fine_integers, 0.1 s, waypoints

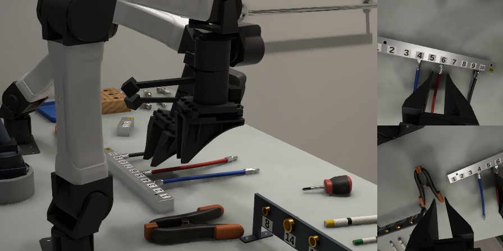R 267 -210 920, -2 0 -100, 8 100 0, 21. L 273 -27 848, -27 8 -96, -13 98 12, 30. Camera -97 -1124 1278, 36 88 -30, 93 -37 2
26656,-21022,91950,-1233,-31217,-8,2092,27327,-2664,84837,2116,-28601,-1405,2984

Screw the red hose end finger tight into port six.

26634,-20979,91951,-1035,-31148,10,2101,27338,-2631,84176,2123,-28527,-1350,3001
